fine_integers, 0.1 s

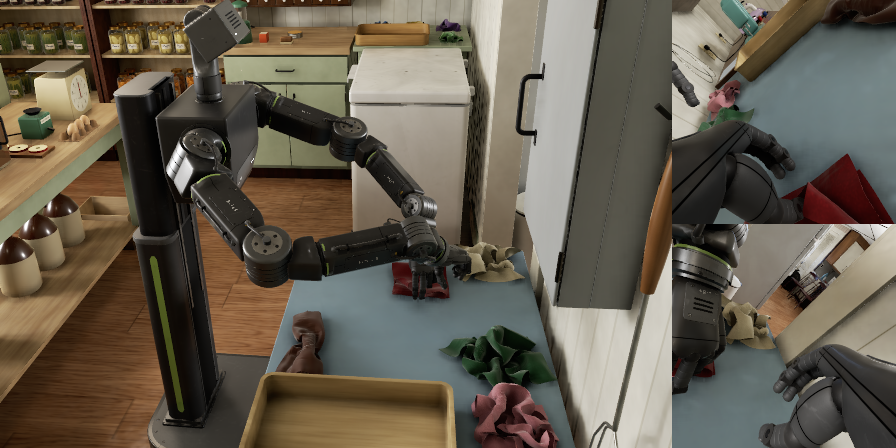R 637 -237 882, 13 12 -98, 68 71 18, 31, tips 13 18 105, 20 61 105, 5 61 105, -8 34 55, -18 33 50. L 563 -140 781, 0 -3 -100, -15 99 -3, 26, tips 12 -20 104, 20 -59 105, 5 -59 105, -9 -34 55, -18 -33 50. Base. Camera 561 -1469 1675, -13 87 -47, 99 13 -3
63689,-23717,88179,11417,28358,2477,3068,1270,1758,10486,1994,6063,10536,546,6108,10546,-818,3381,5523,-1801,3279,4995,56276,-13972,78109,2364,-31273,495,2627,1233,-1983,10407,1988,-5856,10540,528,-5884,10503,-876,-3421,5520,-1811,-3288,4980,0,0,0

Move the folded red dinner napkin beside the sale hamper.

63690,-23689,88184,11415,28359,2476,3080,1285,1762,10489,1990,5988,10512,544,6164,10474,-821,3392,5518,-1783,3281,5000,56401,-14617,78701,3132,-31247,1107,2624,1246,-2020,10414,1983,-5826,10542,521,-5842,10502,-881,-3424,5528,-1743,-3298,4911,8,0,0
